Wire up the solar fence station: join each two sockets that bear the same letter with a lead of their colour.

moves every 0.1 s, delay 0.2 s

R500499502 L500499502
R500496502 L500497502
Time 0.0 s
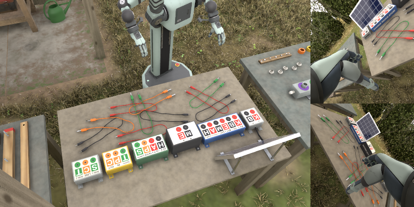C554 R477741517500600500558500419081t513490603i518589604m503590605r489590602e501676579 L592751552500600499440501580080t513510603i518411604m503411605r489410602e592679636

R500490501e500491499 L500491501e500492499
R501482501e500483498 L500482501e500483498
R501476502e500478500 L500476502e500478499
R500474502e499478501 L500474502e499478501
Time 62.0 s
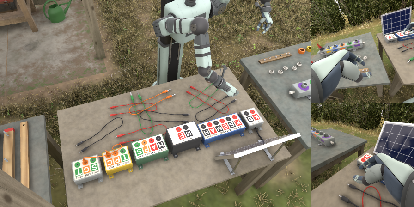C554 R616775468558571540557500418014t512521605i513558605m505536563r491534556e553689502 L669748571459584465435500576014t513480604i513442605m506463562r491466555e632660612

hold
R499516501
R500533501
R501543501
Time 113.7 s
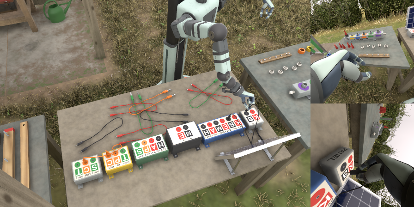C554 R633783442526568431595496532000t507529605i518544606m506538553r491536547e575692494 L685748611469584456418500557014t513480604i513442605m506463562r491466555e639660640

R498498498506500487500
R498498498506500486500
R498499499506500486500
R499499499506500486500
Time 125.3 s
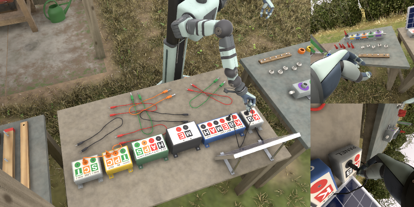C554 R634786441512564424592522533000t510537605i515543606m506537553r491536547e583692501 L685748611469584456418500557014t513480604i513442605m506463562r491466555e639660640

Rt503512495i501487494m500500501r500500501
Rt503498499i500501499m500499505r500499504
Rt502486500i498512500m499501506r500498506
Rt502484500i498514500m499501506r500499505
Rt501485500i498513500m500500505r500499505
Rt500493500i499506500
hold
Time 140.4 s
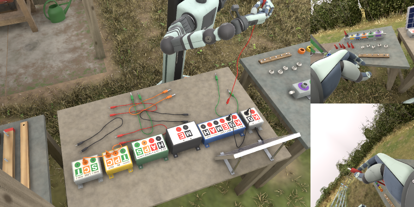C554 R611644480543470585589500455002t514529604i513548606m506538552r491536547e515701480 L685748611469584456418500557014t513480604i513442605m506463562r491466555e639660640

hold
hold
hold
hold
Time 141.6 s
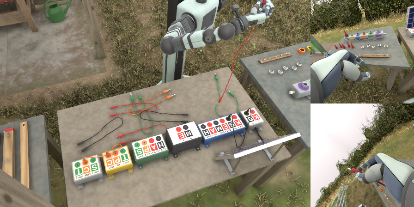C554 R611644480543470585589500455002t514529604i513548606m506538552r491536547e515701480 L685748611469584456418500557014t513480604i513442605m506463562r491466555e639660640

hold
hold
hold
Rt499510497i502487495
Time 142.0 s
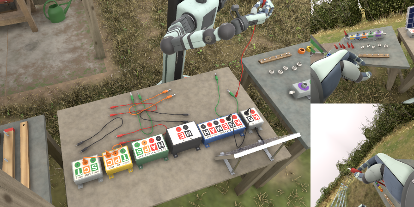C554 R611644480543470585589500455002t514529604i513548606m506538552r491536547e515701480 L685748611469584456418500557014t513480604i513442605m506463562r491466555e639660640

hold
hold
hold
hold
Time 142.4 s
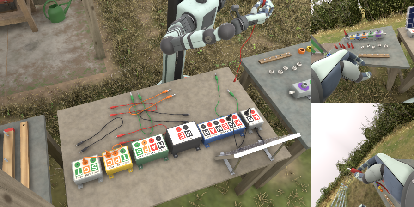C554 R611644480543470585589500455002t513528604i513548606m506538552r491536547e515701480 L685748611469584456418500557014t513480604i513442605m506463562r491466555e639660640

hold
hold
Rt502511497
hold
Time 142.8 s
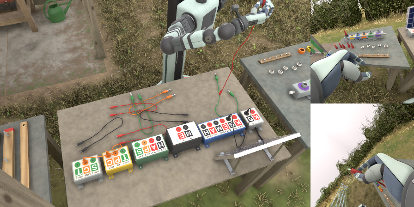C554 R611644480543470585589500455002t513528604i513548606m506538552r491536547e515701480 L685748611469584456418500557014t513480604i513442605m506463562r491466555e639660640

hold
hold
hold
hold
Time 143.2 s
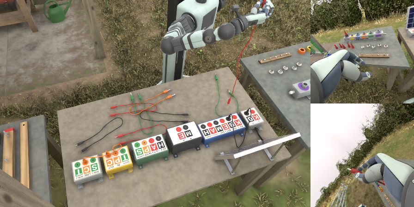C554 R611644480543470585589500455002t513528604i513548606m506538552r491536547e515701480 L685748611469584456418500557014t513480604i513442605m506463562r491466555e639660640

hold
hold
hold
hold
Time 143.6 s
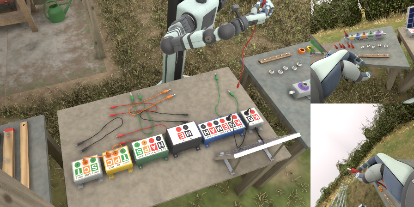C554 R611644480543470585589500455002t513528604i513548606m506538552r491536547e515701480 L685748611469584456418500557014t513480604i513442605m506463562r491466555e639660640

hold
hold
hold
hold
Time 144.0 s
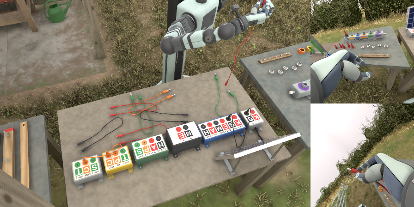C554 R611644480543470585589500455002t514528604i513548606m506538552r491536547e515701480 L685748611469584456418500557014t513480604i513442605m506463562r491466555e639660640

hold
hold
hold
hold
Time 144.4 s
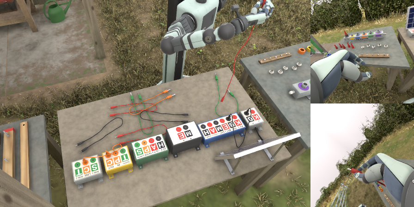C554 R611644480543470585589500455002t514528604i513548606m506538552r491536547e515701480 L685748611469584456418500557014t513480604i513442605m506463562r491466555e639660640

hold
hold
hold
hold
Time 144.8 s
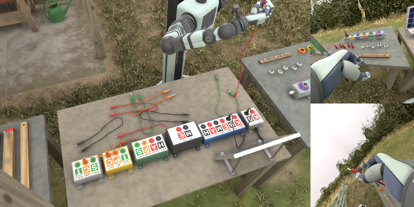C554 R611644480543470585589500455002t514528604i513548606m506538552r491536547e515701480 L685748611469584456418500557014t513480604i513442605m506463562r491466555e639660640

R488500506
R475501511
R461502516
R452502519499500500500
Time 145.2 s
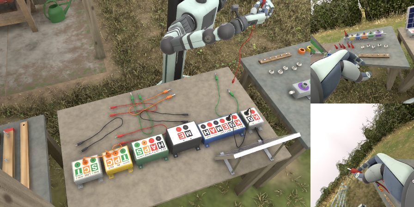C554 R609645481543470585589500455002t514528604i513548606m506538552r491536547e511702481 L686748610469584456418500557014t513480604i513442605m506463562r491466555e639660640

R448505521498500501500t501513496i502487495
R450510521496499502500t502515495i503484494
R458521518492498504500t501513496i502487495
R466531514487497505500t502515495i503484494
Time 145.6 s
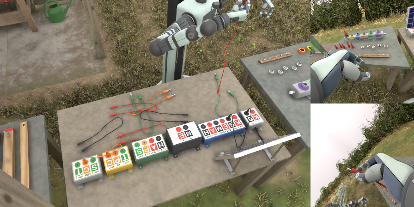C554 R588647489543472586589500455002t514528604i513548606m506538552r491536547e496712486 L685748611469584456418500557014t513480604i513442605m506463562r491466555e639660640

R478537508484496507500t502518493i503482492
R489539504483495507500t503520492i504480491
R498539501482495507500t503522491i503478489
R501537499482495507500t503524489i505476487
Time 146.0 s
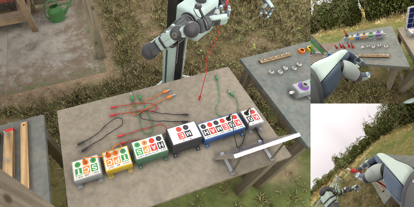C554 R576661494541492591591500459001t514529604i514547606m506538552r491536547e490719489 L685748610469584456418500557014t513480604i513442605m506463562r491466555e639660640

R503535497482495507500
R504534496481496506500t503525489i505475488
R504533495481496506500i505476488
R504533495481495506500
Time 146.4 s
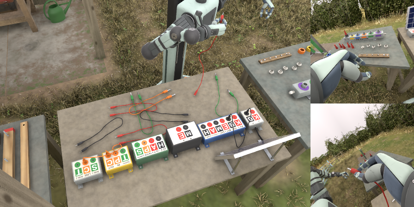C554 R577679493534519592594499466000t514529604i514547605m506538552r491536547e492716488 L685748610469584456418500557014t513480604i513442605m506463562r491466555e639660640

R505532494481495505500e514485494
R506532494481496505500
R506532493481496505500t502521491i504478489
R506530493481496504500t502518493i504481492
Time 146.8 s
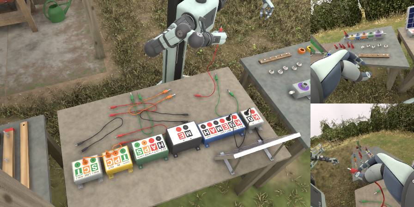C554 R578694490526546585596498472000t514530604i513547606m506538552r491536547e497710486 L685748610469584456418500557014t513480604i513442605m506463562r491466555e639660640

R506530493481496504500t501511496i502488495
R507530492481495504500
R508529492481495504500
R508529492481496503500
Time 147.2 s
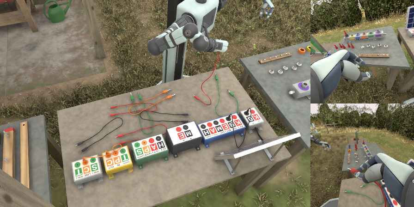C554 R581708486517569570598498478001t514529604i513547606m506538552r491536547e500706485 L685748611469584456418500557014t513480604i513442605m506463562r491466555e639660640

R508529491481496502500
R508528490481496502500
R509527490481496502500
R510527490481496502500
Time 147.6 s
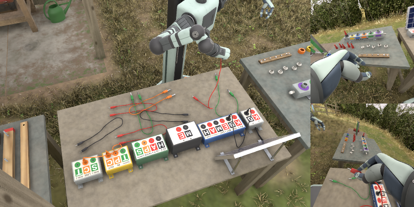C554 R585722481510587549599497485001t514529604i513547606m506538552r491536547e502705484 L685748611469584456418500557014t513480604i513442605m506463562r491466555e639660640

R511527489481496501500
R511527488482496501500t501513496i502486495
R512526488482496500500
R512525487481496500500
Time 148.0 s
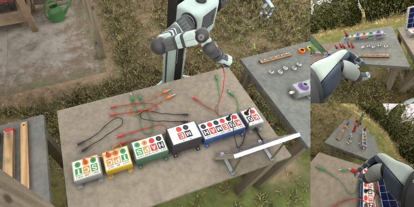C554 R590734474505597523600497492001t514529604i513547606m506538552r491536547e504705483 L685748611469584456418500557014t513480604i513442605m506463562r491466555e639660640

R513524486481497500500t502516494i503484493
R514524485481497499500t502519493i504482492
R514524485481496499500t502516494i503484493
R514523484481496499500t501514495i502487495
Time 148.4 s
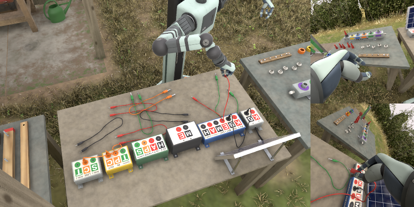C554 R595745467503600495600497498001t514529604i513547606m506538552r491536547e506706482 L685748611469584456418500557014t513480604i513442605m506463562r491466555e639660640

R515523483481496499500t501512496i502489496
R516523482481496498500t501514495i502487495
R516525481481496498500t502516494i503484493
R517526480481496497500t501513496i502487495
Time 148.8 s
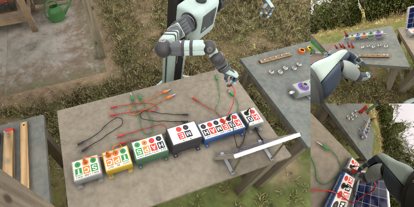C554 R602756458505595468600496505001t514529604i513547606m506538552r491536547e510707480 L685748611469584456418500557014t513480604i513442605m506463562r491466555e639660640

R517527479482497497500t501516494i503484493
R516529478482497497500t502518493i504482492e511516493
R515533476484497497500t502521492i504480491
R513537474487497497500t502523490i504478489
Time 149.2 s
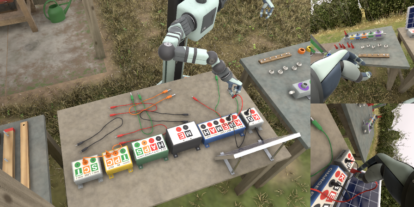C554 R610767448510582443599496511001t514529604i513547606m506538552r491536547e515712477 L685748611469584456418500557014t513480604i513442605m506463562r491466555e639660640

R509533476492498498500t503525489i505476488
R505526482
R502514491t502521491i504479490
Rt501514495i502486494
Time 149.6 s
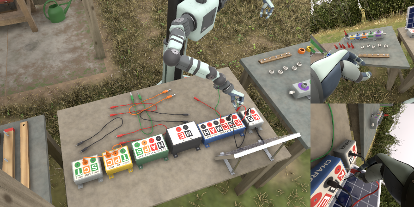C554 R615781437514571431599496515000t514529604i514547606m506538552r491536547e521718475 L685748610469584456418500557014t513480604i513442605m506463562r491466555e639660640

R499499501500500499500t501511496i502489495
hold
hold
R498501502498500500500i502488496
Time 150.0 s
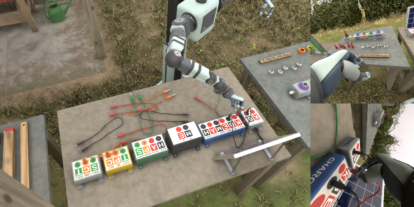C554 R615784435514571431599495515001t514529604i513547605m506538552r491536547e521718474 L685748611469584456418500557014t513480604i513442605m506463562r491466555e639660640

R496503504495500501500
R495505505494500501500
R495505504494500501500
R496503503496500500500
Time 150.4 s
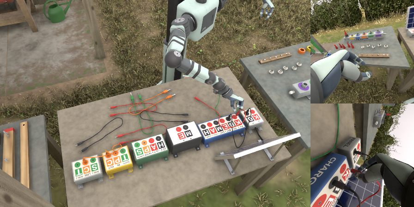C554 R614785436514568428599497515001t514529604i513548606m506538552r491536547e521719475 L685748610469584456418500557014t513480604i513442605m506463562r491466555e639660640

hold
hold
hold
R500499500499500500500
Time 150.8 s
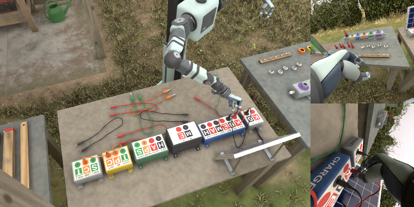C554 R613786437513565425599498516001t514529604i513548606m506538552r491536547e520720475 L685748611469584456418500557014t513480604i513442605m506463562r491466555e639660640

R500500500
R500501500t500510497
R500502501
R499503501
R499504501
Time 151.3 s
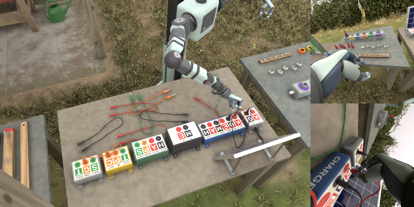C554 R614786436513564425599498516001t514529604i513547606m506538552r491536547e521720474 L685748611469584456418500557014t513480604i513442605m506463562r491466555e639660640

R499503501
Rt501511497i502489496
hold
R499500500
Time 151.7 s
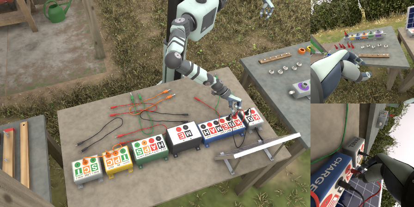C554 R614788437513564424599498516001t513528604i513547606m506538552r491536547e521721474 L685748611469584456418500557014t513480604i513442605m506463562r491466555e639660640

R499500500500500499500
R498501500500500498500
R498501500501500496500
R498502500501500496500t502513495i502487495
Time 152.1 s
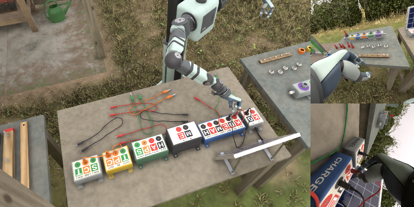C554 R614788437514564424599497516001t513529605i514547606m506538552r491536547e521721474 L685748611469584456418500557014t513480604i513442605m506463562r491466555e639660640

R498503500501500497500t503516495i503485494
R498503501500500498500t503518493i503483492
R498503501500500498500t504519492i503480491
R498504500501500498500t504520491i501478489
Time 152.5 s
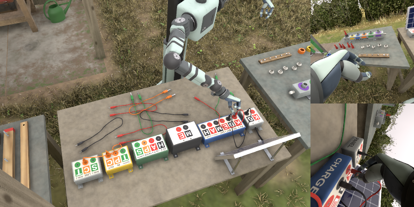C554 R613788437517564425598491515000t513530604i516547606m506538552r491536547e520722475 L685748611469584456418500557014t513480604i513442605m506463562r491466555e639660640

R498505499501500498500t505521491i502477489
R499503500t501513495i502486493
Rt501515494i503484492
R500498501t499498502i499502502m499498510r500497509
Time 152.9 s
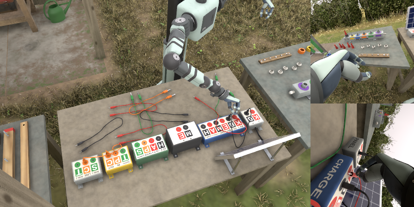C554 R613790436519564426598489515000t514535603i515541604m506538552r491536547e519724475 L685748610469584456418500557014t513480604i513442605m506463562r491466555e639660640

Rt500500502i499501501
Rt501502501
Ri501497499m500501503
Rt502511496i502488496m500501499r500501499
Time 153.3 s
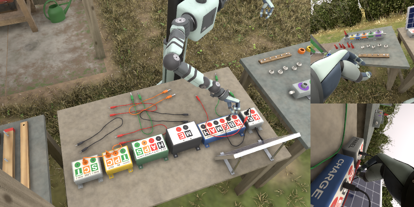C554 R613790437519564426598489515000t512533605i514543605m505536561r492533554e519724475 L685748611469584456418500557014t513480604i513442605m506463562r491466555e639660640

Rt502514494i503485494m501500497r500500497
Rt501506498i501493498
Rt501502499i501497499m500500499r500500499
Rt501495500i500506501m500500501r500500501
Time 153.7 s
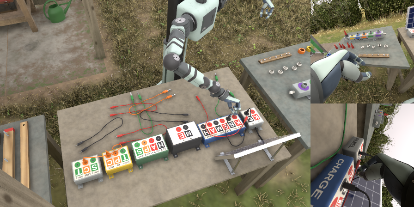C554 R613790436519564426598488515000t512535604i514542605m505537560r492534554e519723475 L685748611469584456418500557014t513480604i513442605m506463562r491466555e639660640

Rt501488500i499515501m500500503r500500502
Rt500487500i498519501r500500502
Rt500490500i499512499
hold
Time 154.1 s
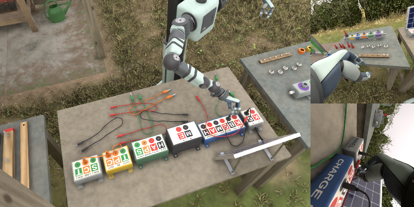C554 R613790436519564426598488515003t513527604i514550607m505536561r492533554e519723475 L685748611469584456418500557014t513480604i513442605m506463562r491466555e639660640

Ri499501499
hold
hold
hold
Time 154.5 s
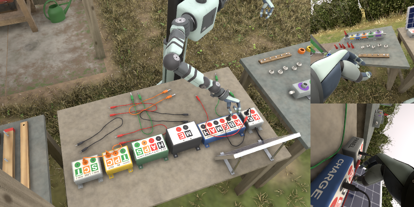C554 R613790436519564426598488515015t513520604i512558605m506536562r492534555e519723475 L685748611469584456418500557014t513480604i513442605m506463562r491466555e639660640

R497495505t500501500
R495487511
R491480516502499501500
R487477520506498502500
R485479519512497503500
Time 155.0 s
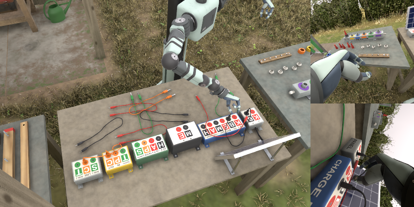C554 R611785440519565426598489516014t513521604i512558605m506536562r492534555e515722476 L685748610469584456418500557014t513480604i513442605m506463562r491466555e639660640

R486484516516496504500
R485488513517495505500
R484490512518495505500
R483492512518496506500
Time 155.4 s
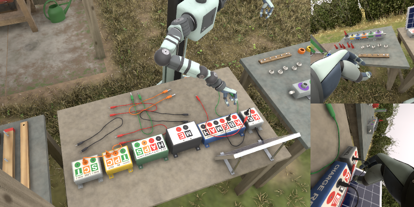C554 R605779448520580443598490519014t513521604i512558605m506536562r492534555e506719479 L685748611469584456418500557014t513480604i513442605m506463562r491466555e639660640

R482493512518496506500
R482494511518496506500
R482497511518496506500
R481499511518496506500
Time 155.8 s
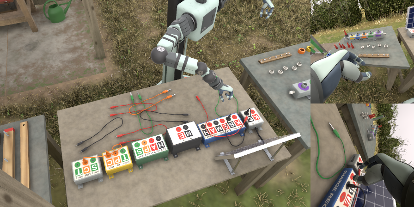C554 R598776454515593468597492523014t513521604i512558605m506536562r492534555e503717481 L685748611469584456418500557014t513480604i513442605m506463562r491466555e639660640

R481501510517496506500
R481503510517496507500
R481504510518495507500
R482506509518496507500
